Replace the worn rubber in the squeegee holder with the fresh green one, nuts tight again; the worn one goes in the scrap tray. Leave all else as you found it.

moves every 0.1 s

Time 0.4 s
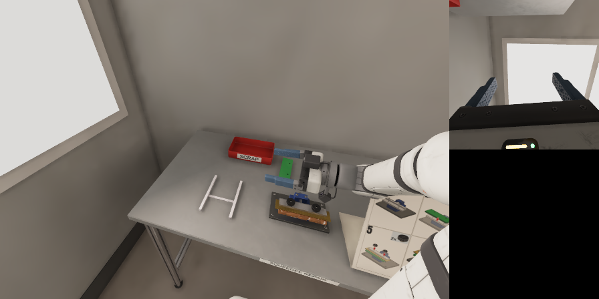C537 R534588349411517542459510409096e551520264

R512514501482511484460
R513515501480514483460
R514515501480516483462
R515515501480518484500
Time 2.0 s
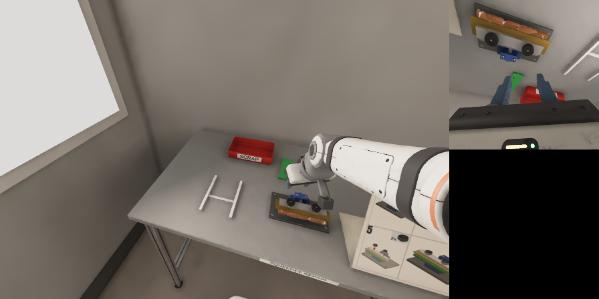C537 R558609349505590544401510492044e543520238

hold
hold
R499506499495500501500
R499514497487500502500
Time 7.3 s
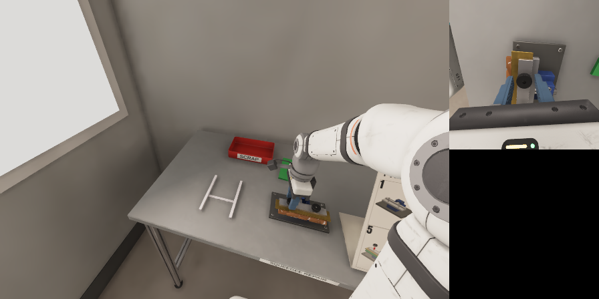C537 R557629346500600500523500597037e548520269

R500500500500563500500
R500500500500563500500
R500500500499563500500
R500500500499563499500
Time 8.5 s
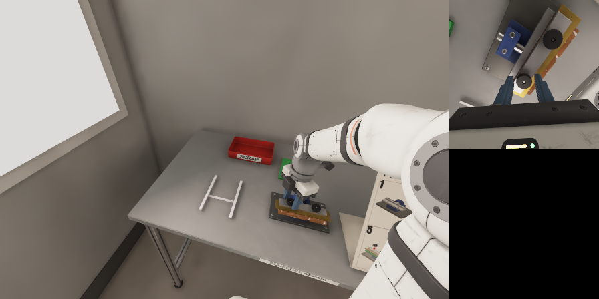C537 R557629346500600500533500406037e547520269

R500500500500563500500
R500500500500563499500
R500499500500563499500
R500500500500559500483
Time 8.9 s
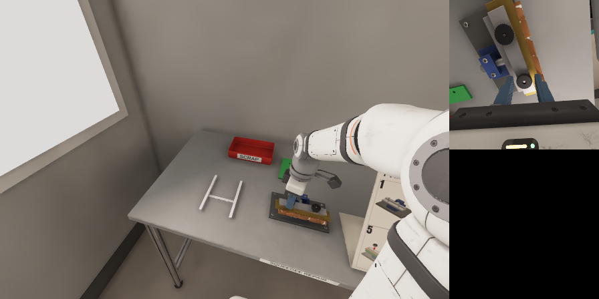C537 R557629346500600500438500421037e547520269

R500500500500537500500
R500500500500510500500
R500500500500477500500
R500500500500452500500
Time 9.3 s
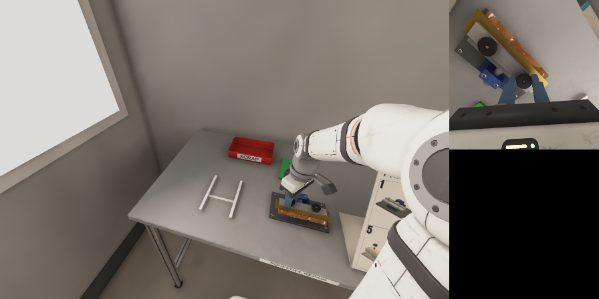C537 R557629346500600500424500436027e548520269

R500500500501439500500
R500500500501436501500
R500500500500437501500
R500500500500437500500
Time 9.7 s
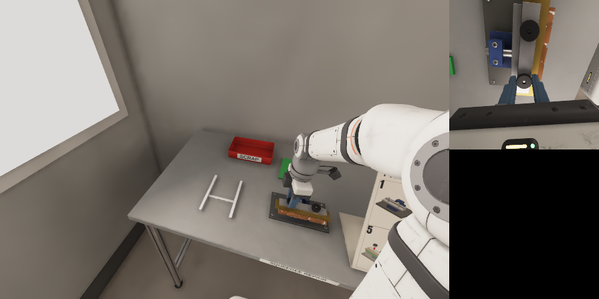C537 R557629346500600500500500400027e548520269

R500500500500437500500
R500500500500436500500
R500500500500436501500
R500500500500437501500
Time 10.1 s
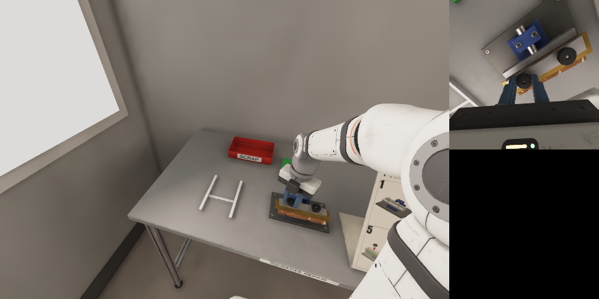C537 R557629346500600500578500438027e547520269

R500500500501437501500
R500500500501437501500
R500500500500437501500
R500500500500437500500
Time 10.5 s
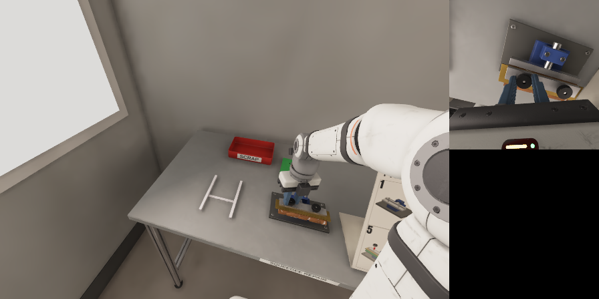C537 R557628346500600500598500522026e547520269

R500500500500437501500
R500500500500437501500
R500500500500437501500
R500500500500437500500
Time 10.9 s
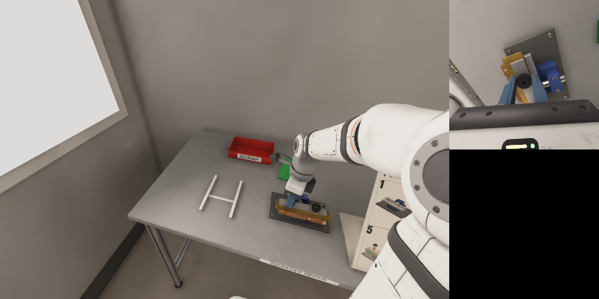C537 R557628346500600500554500584026e547520269

R500500500500437500500
R500500500500436501500
R500500500500436501500
R500500500501437501500
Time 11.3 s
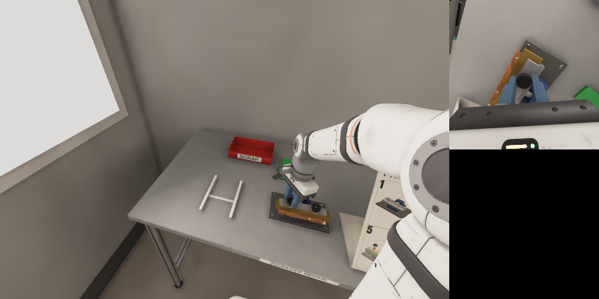C537 R557628346500600499458501591026e547520269

R500500500501437501500
R500500500501441501500
R500500500501461501500
hold
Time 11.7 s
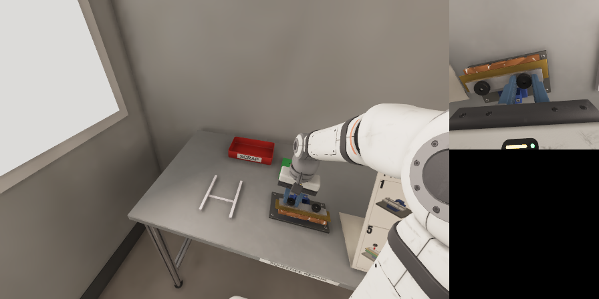C537 R557628346500600500407500536026e547520269

hold
R500500500500500500500
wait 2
R500500500500501500510
R500500500500506500500
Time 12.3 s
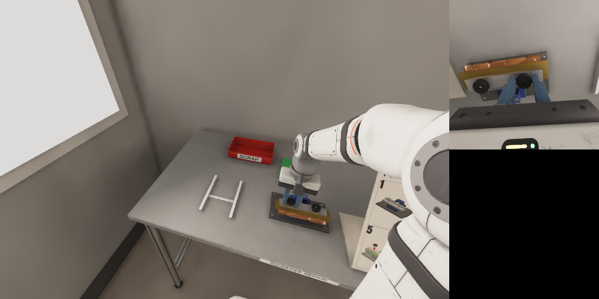C537 R557628346500600500406500535034e547520269

R500500500500526500500
R500500500500548500500
R500499500500561500500
R500499500500563500500
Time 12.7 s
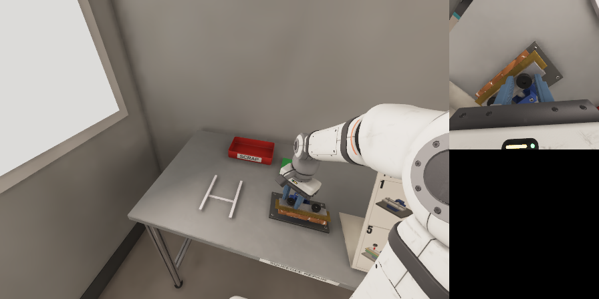C537 R557628346500600500448500586036e547520269

R500500500500563500500
R500500500499563500500
R500500500499563500500
R500500500499563500500
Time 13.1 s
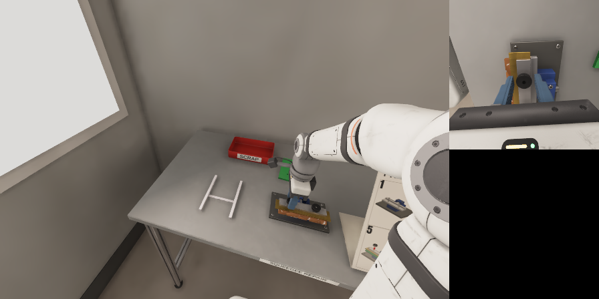C537 R557628346500600500534500594036e547520269

R500500500500563499500
R500500500500563499500
R500500500500563500500
R500500500500563500500
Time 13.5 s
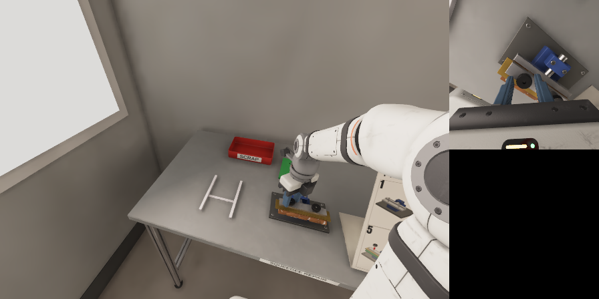C537 R557628346500600501595500533036e547520269

R501500500499563500500
R500499500499563500500
R500500500500564500500
R500500500500563500500
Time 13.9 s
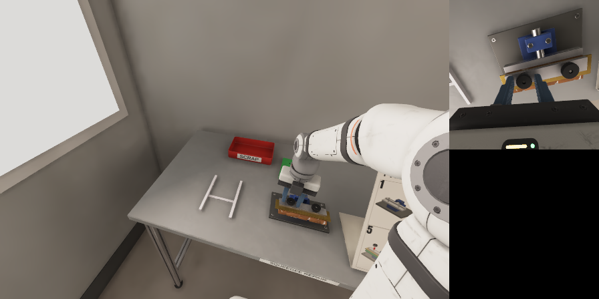C537 R557628346500600500584500446036e547520269

R500500500500563500500
R500499500500563500500
R500499500500563500500
R500500500499563500500
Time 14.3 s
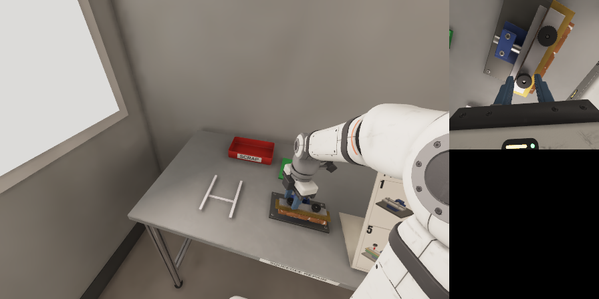C537 R557628346500600500523500403036e547520269

R500500500499563500500
R500500500500563499500
R500500499500563499500
R500500500500559500484
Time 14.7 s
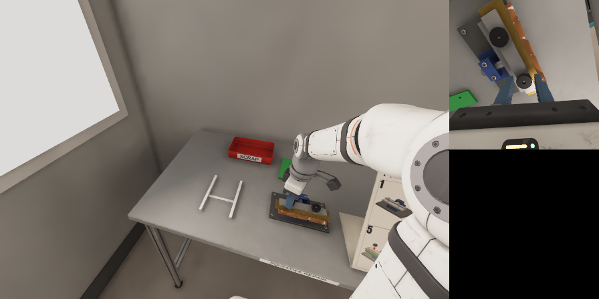C537 R557628346500600500430500428036e547520269

R500500500500538500500
R500499500500510500500
R500500500500476500500
R500500500500452500500
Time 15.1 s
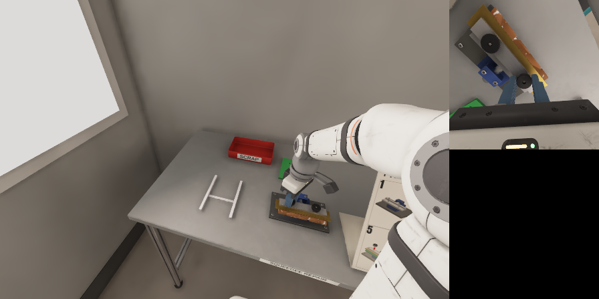C537 R557628346500600500430500428027e547520269

R500500500500439500500
R500500500500437501500
R500500500500437501500
R500500500500437501500
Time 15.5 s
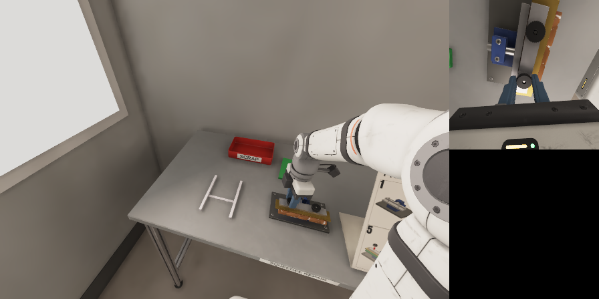C537 R557628346500600500511500401027e547520269

R500500500500436500500
R500500500501436500500
R500500500501437501500
R500500500500437501500
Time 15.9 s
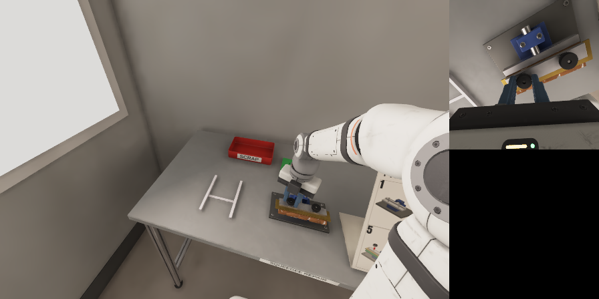C537 R557628346500600500585500447027e547520269

R500500500500437500500
R500500500501437500500
R500500500501437500500
R500500500500437501500
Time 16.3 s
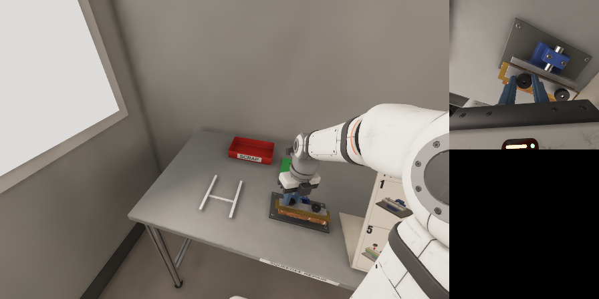C537 R557628346500600500595500532027e547520269

R500500500500437501500
R500500500500437500500
R500500500500436500500
R500500500500436501500
